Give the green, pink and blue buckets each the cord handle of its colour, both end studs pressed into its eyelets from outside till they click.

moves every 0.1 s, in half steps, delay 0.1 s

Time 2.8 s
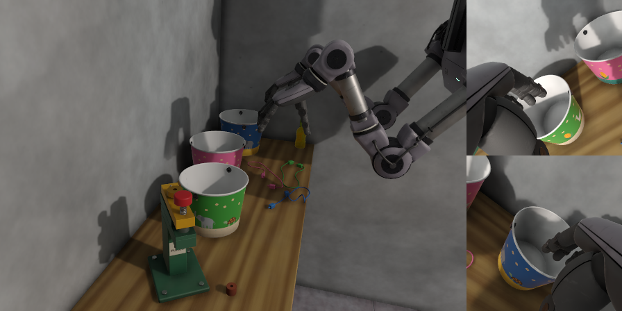C524 R552602599500600500403500524096t515488623i526605624m505606625r484606622l460602603e635599564 L537583479500600500597500476096t515512623i526395624m505394625r484394622l460398603e608598472

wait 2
Lr501511501l501502501
Lr504542494l505524507
Lr505563467l511553495
Lr503549448l512559467
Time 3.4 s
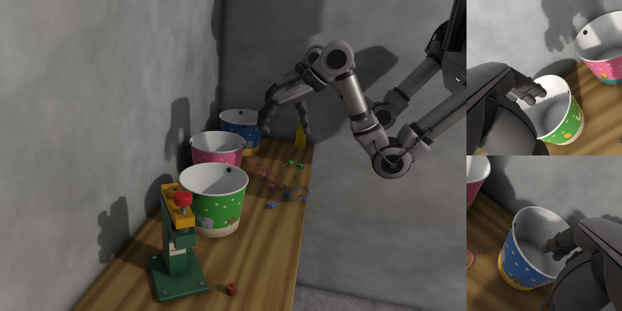C524 R552602599500600500403500524096t515488623i526605624m505606625r484606622l460602603e635599564 L537583479500600500597500476096t515512623i526395624m505394625r488439613l466427609e608598472

Lr501521458l507537454
Lr500503480l501509467
Lr500501493l499498485
Lr500500495l500499494
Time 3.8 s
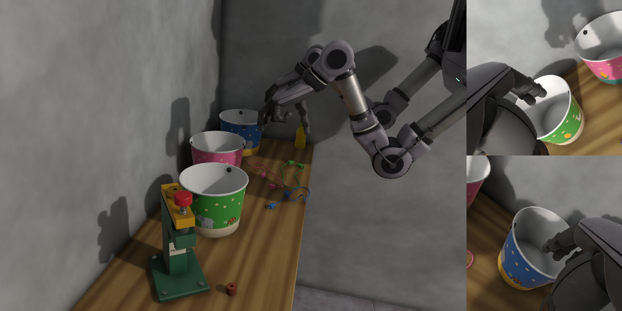C524 R552602599500600500403500524096t515488623i526605624m505606625r484606622l460602603e635599564 L537583479500600500597500476096t515512623i526395624m505394625r489461570l473462563e608598472

hold
Rr501490501l500498501
Rr504458494l505476507 Ll500500499
Rr505437467l511447495
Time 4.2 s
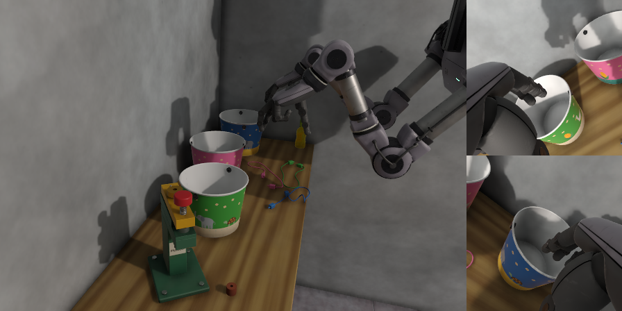C524 R552602599500600500403500524096t515488623i526605624m505606625r485589622l462595607e635599564 L537583479500600500597500476096t515512623i526395624m505394625r489460566l473462560e608598472

Rr503450447l512440467
Rr501479455l507463454
Rl501491467
Rr500501493l499502485
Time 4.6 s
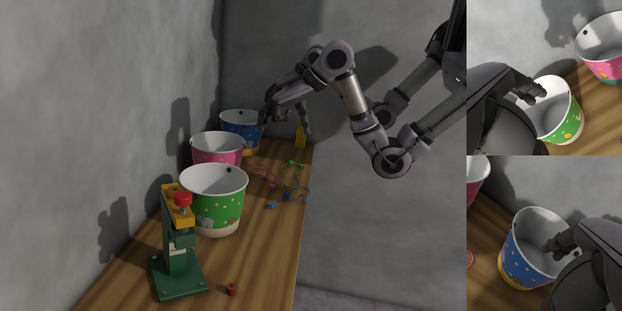C524 R552602599500600500403500524096t515488623i526605624m505606625r489540569l473536566e635599564 L537583479500600500597500476096t515512623i526395624m505394625r489460566l473462559e608598472

Rl500501494
R506494507499494502500t500503501i500497501m500496500 L496510509501504504500t500497501i500503501m500504500
R514486517496484507500t500507501i499493501m500493500 L491524523504510507500t500493501i499507501m500507500
R522478525494476508500t500510501i499490501m500490500l500500499 L489534533507516511500t500490501i499510501m500510500
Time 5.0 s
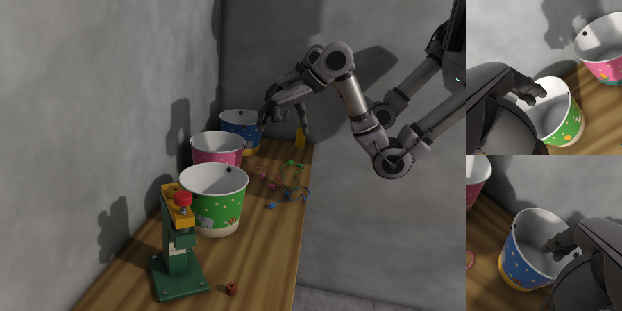C524 R553601600498600498402498519096t515491624i526602626m505602625r489540566l473537560e636600568 L536585481497600501596503472096t515509624i526398626m505398625r489460566l473462559e610600473

R525476527492474508500t500511500i499490500m500490500 L490536535507516511500t500489500i499510500m500510500
R516482517494480508500t500510500i499491500m500489500 L491526525506512509500t500490500i499509500m500511500
R508492508t500510500i499490500m500489500 L495514512t500490500i499510500m500511500
R502500500t500510500i499490500m500489500 Lt500490500i499510500m500511500
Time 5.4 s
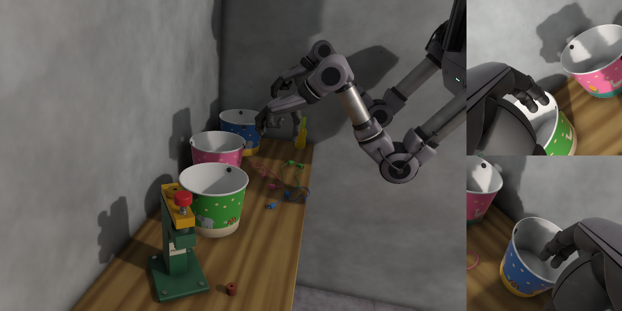C524 R557597604494600494400494506069t515504624i524588626m505589625r489540566l473538559e639601580 L534591486492600505593509464069t515496624i524412626m505411625r489460566l473462559e615603473

Rt500511500i499490500m500489500 Lt500489500i499510500m500511500
Rt500511500i499490500m500489500 Lt500489500i499510500m500511500
Rt500510500i499490500m500489500 Lt500490500i499510500m500511500
R500502500t500510500i499489500m500490500e504494499 L500502500t500490500i499511500m500511500e504496501
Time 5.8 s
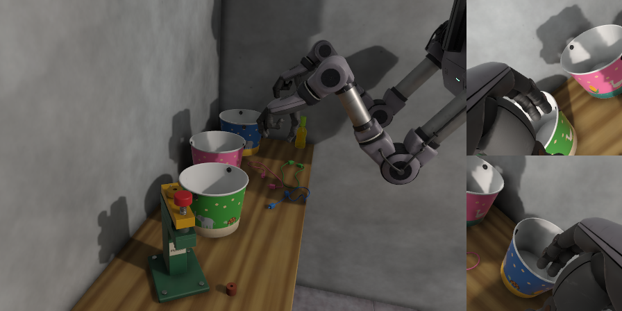C524 R557597604494600494400494506042t515518624i523575626m505574625r489540566l473538559e639602580 L534591486492600505593510465042t515482624i523425626m505426625r489460566l473462559e615603473

Rt500509500i499494500m500495500e510488498 Lt500491500i499506500m500505500e512488499
Rt500503500i500496500m500496500e514482497 Lt500497500i500504500m500503500e518482496
Rt500503500e516480496 L500500500t500497500m500501500e519480495
R500500500t500503499i500496499m500497499r500500499e514480497 Lt500498499i500504499m500503499r500500499e518482496
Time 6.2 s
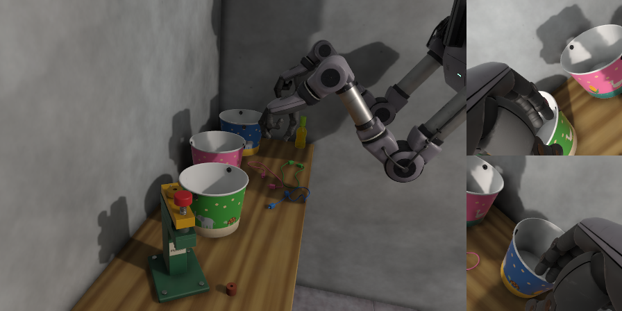C524 R557597604494600494400494506028t515525624i522568626m505568625r489540566l473538559e642598579 L534591486492600505593510465028t515475624i522432626m505432625r489460566l473462559e618600472

Rt500501500i500500499m500500499e510484498 Lt500499500i500500499m500501500r500499500e514484497
Rm500501500 L500500500i500500499
Ri500501500 Li500499500
Rr500500501
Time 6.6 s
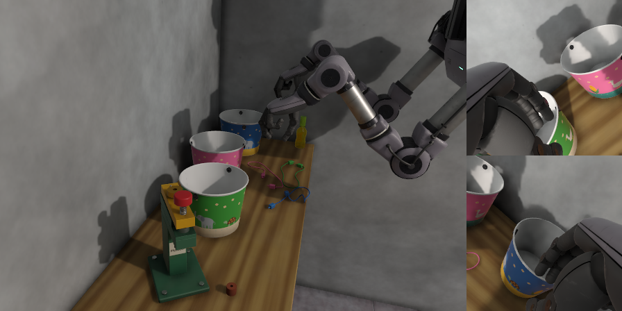C524 R557598604494600494400494506027t515526624i522568625m505568625r489540566l473538559e643596579 L534591486492600505593510465026t515474624i522433625m505433625r489459566l473462559e620598472

Lr500501500
Rm500499500
Li500499500m500499500
Rt500501500 L495504497t500502500i500497500m500497500
L489510490
L473526473499504502500
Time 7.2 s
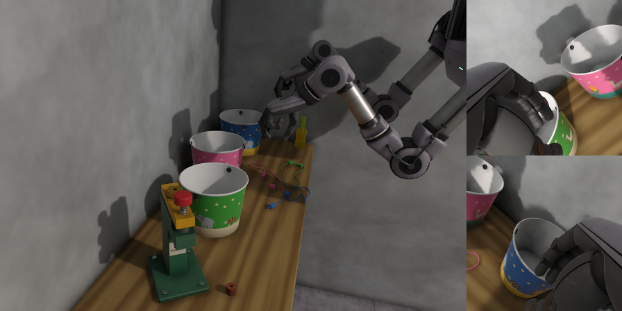C524 R557597604494600494400494506026t515526624i522567625m505567625r489540566l473538559e643596579 L533591486492600505593510465028t515475624i522432625m505432625r489460566l473462559e619598471

L455544457499506504500
L440556446501506506500
L435560441501506506500
L437560441501506506500
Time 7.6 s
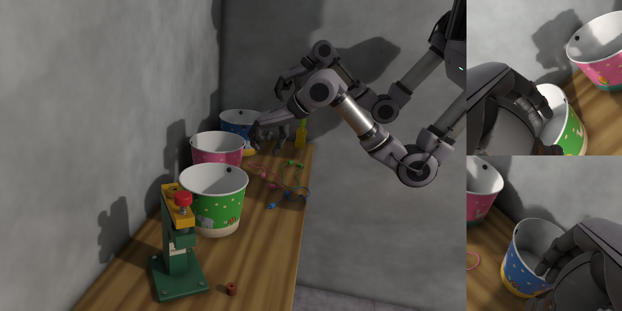C524 R557597604493600494400494506026t515527624i522567625m505567625r489540566l473538559e643596579 L525599478490599505592511461031t515476624i523430625m505430625r489460566l473462559e618598458

L440558444501506506500
L453546456501504506500
L471526474
L487512489
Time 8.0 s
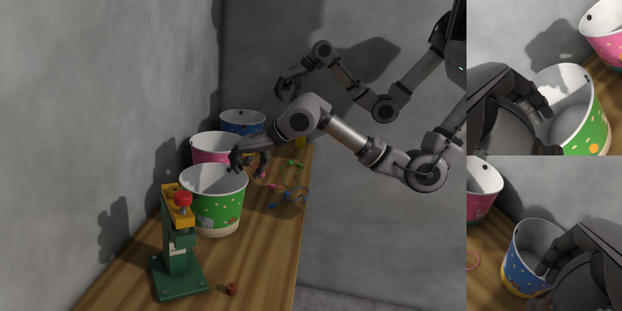C524 R556597604493600494400494506026t515527624i522567625m505567625r489540566l473538559e643596579 L512611466487599507589515458031t515476624i523430625m505430625r489460566l473462559e615594445

L495504497499500502500
hold
hold
L500508500
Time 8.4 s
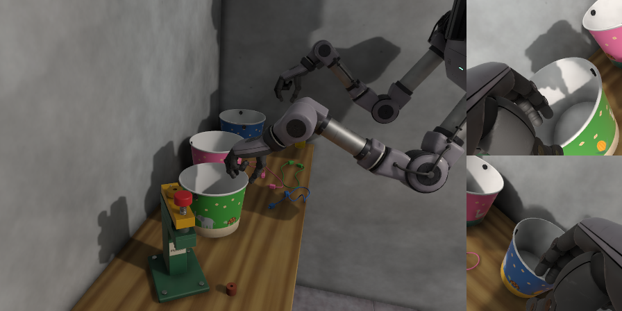C524 R557597604494600494400494506026t515527624i522567625m505567625r489540566l473538559e643596579 L511612465486599506589516457031t515476624i523430625m505430625r489460566l473462559e615594445

L500518502
L502532501
L502540501
L502542500
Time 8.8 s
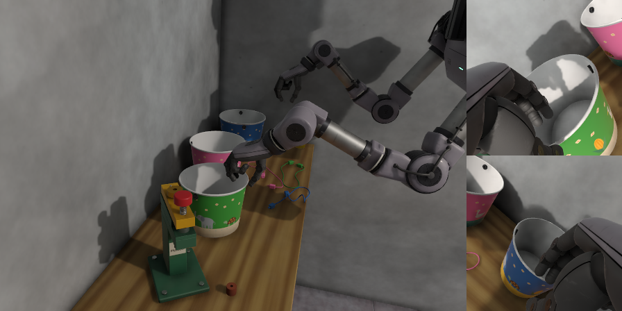C524 R556597604493600494400494506026t515527624i522567625m505567625r489540566l473538559e643596579 L511617465486599506589516457031t515476624i523430625m505430625r489460566l473462559e617596446

L500532500
L500520500
L500510500
hold
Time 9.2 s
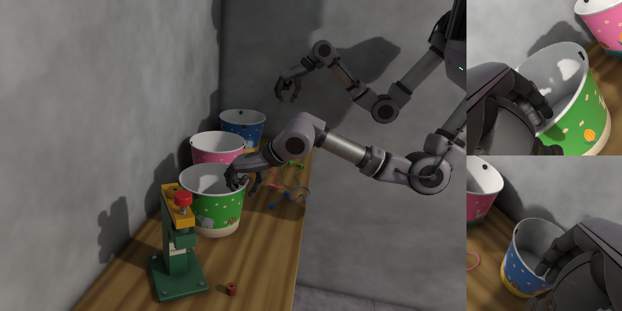C524 R557597604493600494400494506026t515527624i522567625m505567625r489540566l473538559e643596579 L512622465486599506589516457031t515476624i523430625m505430625r489460566l473462559e618596446

hold
hold
Lt500496500i500502500m500504500
Lt500494500i500504500m500505500
Lm500505500
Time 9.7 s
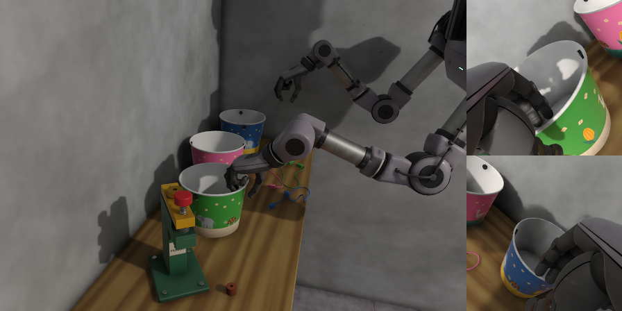C524 R557597604493600494400494506026t515527624i522567625m505567625r489540566l473538559e643596579 L512623465486599506589516457026t515473624i522432625m505433625r489460566l473462559e618596446

Lt500495500i500504500m500505500
Lt500496500i500504500m500505500
Lt500496500i500504500m500505500
Lt500496500i500504500m500505500
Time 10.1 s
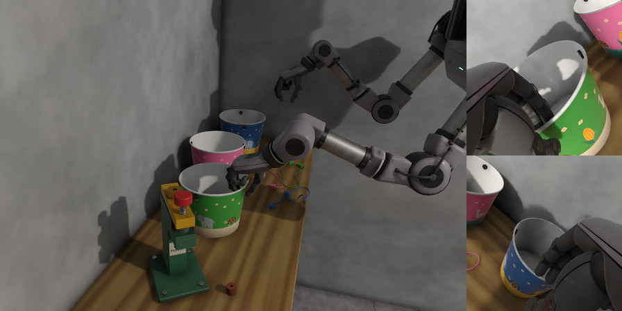C524 R557597604494600494400494506026t515527624i522567625m505567625r489540566l473538559e643596579 L512623465486599506589516457016t515468624i522436625m505438625r489460566l473462559e618596446

Lt500496500i500504500m500505500
Lt500496500i500504500m500505500
Lt500495500i500504500m500506500
Lt500495500i500504500m500506500
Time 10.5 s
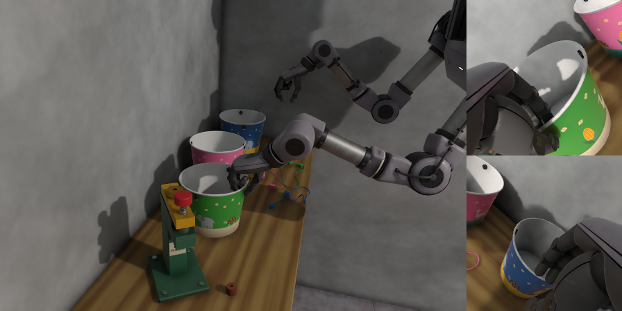C524 R557597604493600494400494506026t515527624i522567625m505567625r489540566l473538559e643596579 L512623465486599506589516457004t515463625i521441625m505446626r489460566l473462559e618596446

Lt500495500i500504500
L503500503500498500500t500500499i500505500m500501499
L506500507500492500500t500500499i500505500
L511500514500480500500t500496499i500501500m500503499
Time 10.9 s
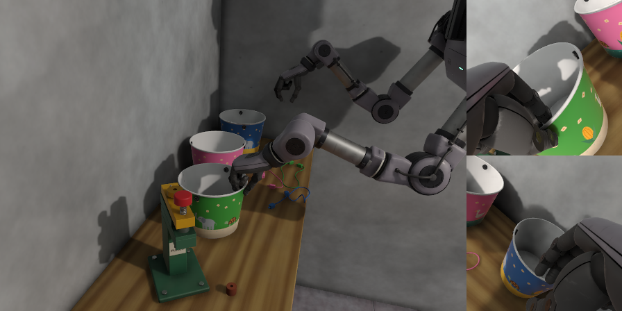C524 R556597604493600494400494506026t515527624i522567625m505567625r489540566l473538559e643596579 L512623466485599506590516460000t515461624i521447625m505448625r489460566l473462559e619597447

L516500523500468500500t501489497i500502498m500506498r500499498l500500499
L517500529500462500500t502483494i500504497m500508496r500500497l500500497
L516500531500460500500t502482494i500506497m500509495r500500497
L515500527500464500500t501484494i499507497r500500497l500500498
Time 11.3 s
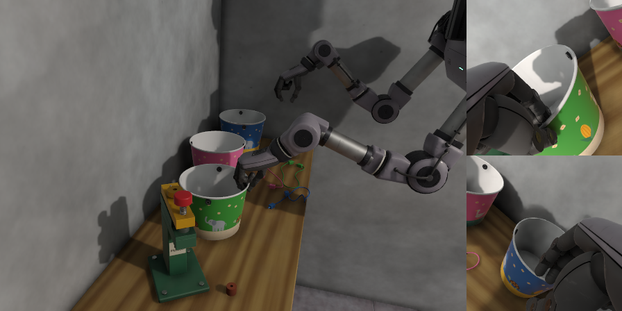C524 R557597604494600494400494506026t515527624i522567625m505567625r489540566l473538559e643596579 L515623470484599503597516481000t515458624i521446624m505449625r489460564l473462557e623600456

L509500520500476500500r500500497l500500498
L505500511500486500500r500500497l500500498
Lr500500497l500500498
hold
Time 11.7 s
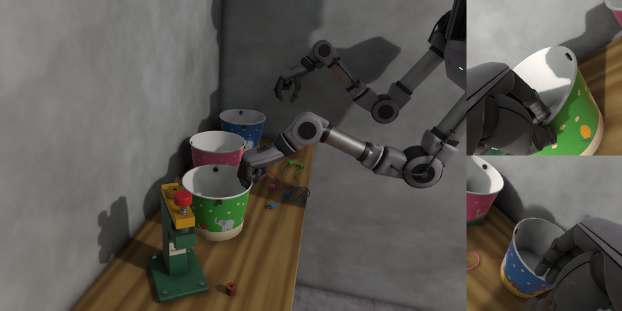C524 R556597604494600494400494506026t515527624i522567625m505567625r489540566l473538559e643596579 L516623474484599501599516497000t515458624i521446624m505449625r489460560l473462555e625601466

Lt502485494r500499497l500499498
hold
L500500498500506500500
L503500497500516500500r500499499l500499498
L505500495500522500500
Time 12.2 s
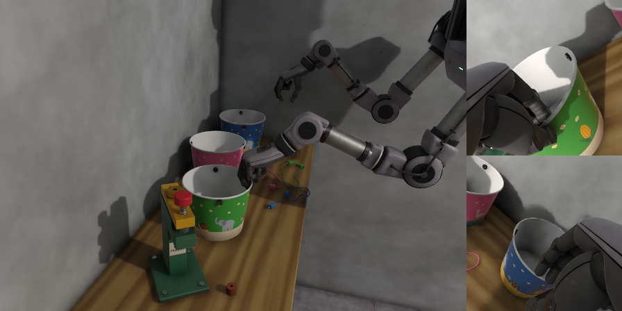C524 R557597604493600494400494506026t515527624i522567625m505567625r489540566l473538559e643596579 L517623474484599501599516493000t515458624i521446625m505449625r488459557l473461553e626601464

L507500494500524500500
L505500495500520500500
hold
hold
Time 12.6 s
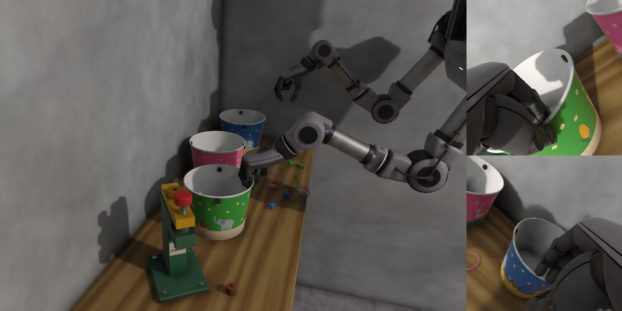C524 R557597604494600494400494506026t515527624i522567625m505567625r489540566l473538559e643596579 L518623473484599503596516479000t516458624i521446625m505449625r488458556l472461551e626602459

hold
L500500500t500492497i500504498m500504498
Lt501500500i500500501m500501500
Lt500501500i500499500m500499500
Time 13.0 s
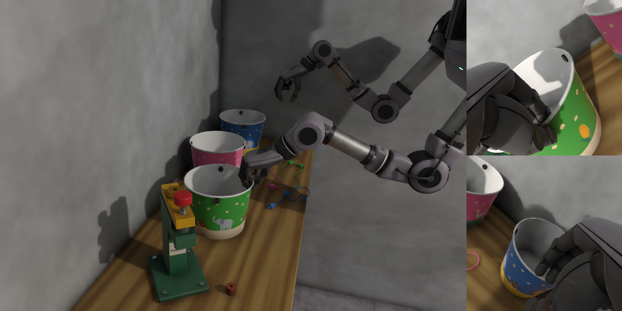C524 R557597604494600494400494506026t515527624i522567625m505567625r489540566l473538559e643596579 L518623473484599503596516478000t515458624i521446625m505449625r488458556l472461551e626602459

hold
Lt500500499i500499499m500499499
Lt500501500i500498500m500499500
Lt500505500i501495500m500495500
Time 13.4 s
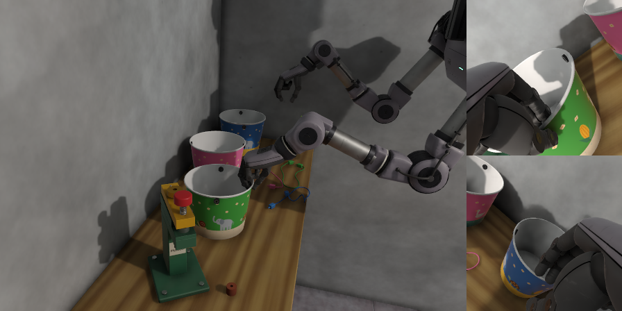C524 R557597604493600494400494506026t515527624i522567625m505567625r489540566l473538559e643596579 L518623473484599503596516478000t516460624i521444625m505447625r488458556l472461551e626602459

Lt499509500i501491500m500490500r500501505l500501504
Lt499511500i501489501m500488500l501502505
Lt500509500i501491501m500490500r500501506l500501506
Li500496500r500501505l500501504
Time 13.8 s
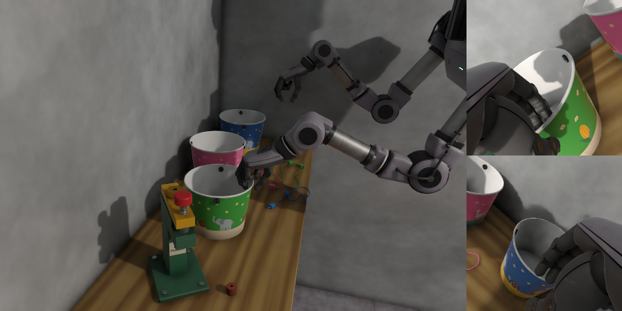C524 R557597604493600494400494506026t515527624i522567625m505567625r489540566l473538559e643596579 L518623473484599503596516478020t515470624i522434625m505436625r489459561l473462555e626601459

Lr500501504l500500503
Lt500501500i500501500
Lr500500501l500500501
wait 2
L500494500
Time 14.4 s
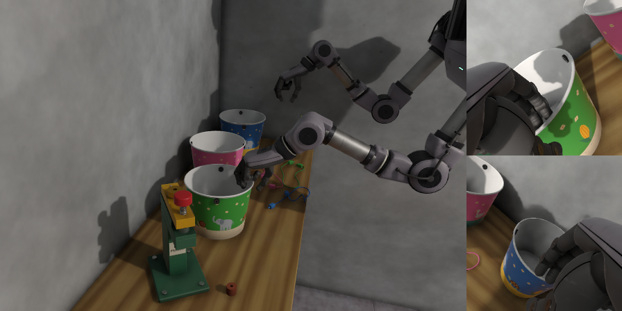C524 R557597604493600494400494506026t515527624i522567625m505567625r489540566l473538559e643596579 L518623473484599503596516478026t515473624i522432625m505433625r489460566l473462559e626601459

L500484500
L500464500
L500444500
L500438500
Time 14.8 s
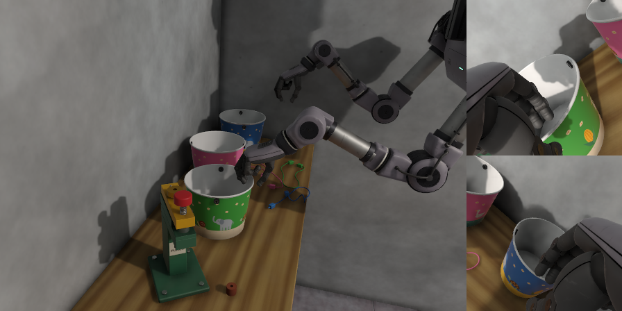C524 R557597604494600494400494506026t515527624i522567625m505567625r489540566l473538559e643596579 L518616473484599503596516479026t515473624i522432625m505433625r489460566l473462559e624601459

L498444500
L500466500
L500484500
hold
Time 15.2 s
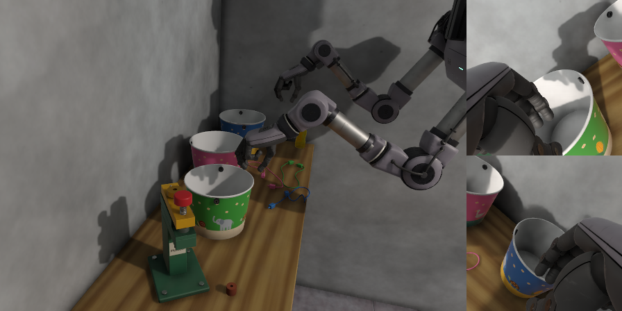C524 R556597604493600494400494506026t515527624i522567625m505567625r489540566l473538559e643596579 L518608473484599503596516478026t515473624i522432625m505433625r489460566l473462559e621599459

hold
B500500501
B497503508
B493509522
B487516539
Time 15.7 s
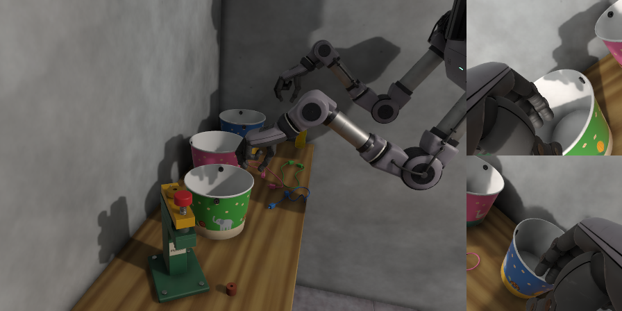C524 R556597603494600494400494505026t515527624i522567625m505567625r489540566l473538559e643596578 L518608472484599503597516479026t515473624i522432625m505433625r489460566l473462559e621599458

B482521553
B478524563
B476526569
B475528572
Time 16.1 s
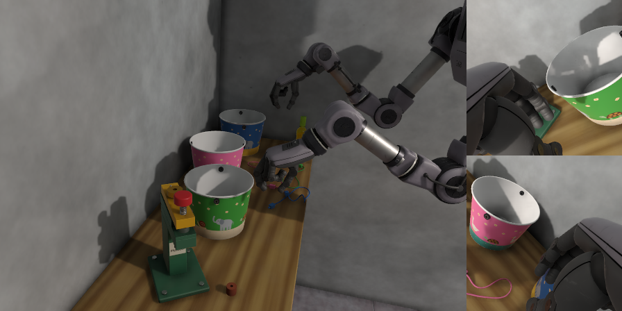C524 R549597569495600493401494488026t515527624i522567625m505567625r489540566l473538559e638596557 L534608433484599501599516496026t515473624i522432625m505433625r489460566l473462559e640599435

B476527570
B478525565
B482521555
B487516541
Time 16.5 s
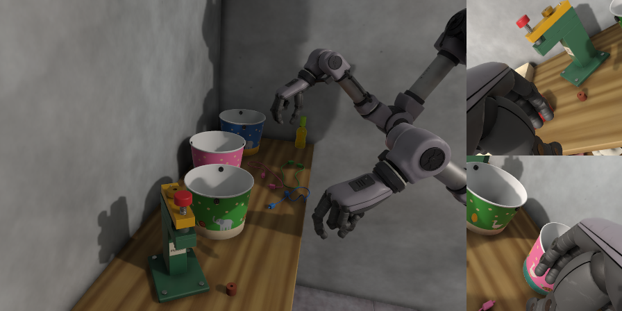C524 R548597532496600492405494471026t515527624i522567625m505567625r489540566l473538559e637596539 L557608396484599498598516513026t515473624i522432625m505433625r489460566l473462559e658599419

B492510526
B497503510
hold
hold
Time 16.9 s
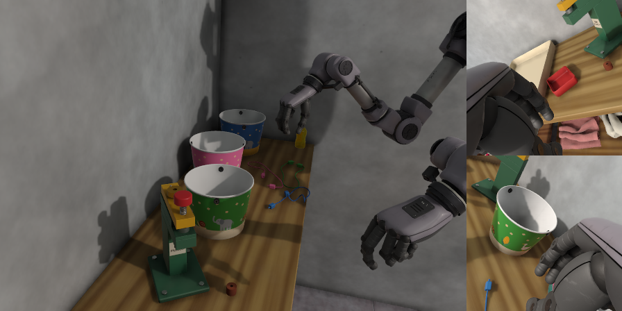C524 R549597515497600492407494463026t515527624i522567625m505567625r489540566l473538559e638596530 L571608380484599496596516522026t515473624i522432625m505433625r489460566l473462559e669599412

hold
hold
hold
hold
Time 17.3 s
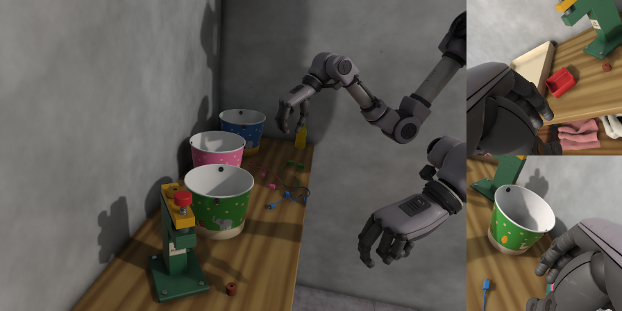C524 R549597516497600492407494463026t515527624i522567625m505567625r489540566l473538559e638596530 L570608381485599496596516522026t515473624i522432625m505433625r489460566l473462559e669599412

R498502509500502500500t500497500i500502500m500503500
R497504523500506500500i500503500
R493510557500514502500
R490514589501520504500
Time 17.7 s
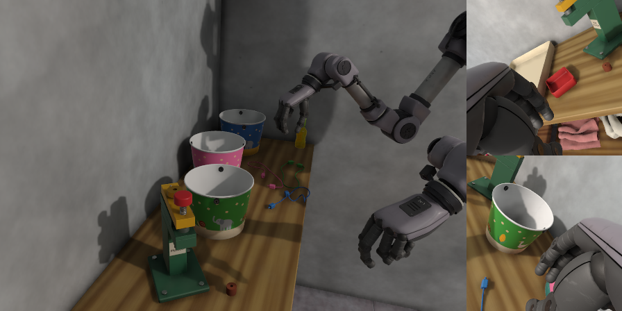C524 R548598520496600492406494466030t515524624i522569625m505570625r489540566l473538559e639597536 L570608381485599496596516522026t515473624i522432625m505433625r489460566l473462559e669599412

R487516610501526504500
R486518614501528504500
R486518612503528505500
R486520614503528505500
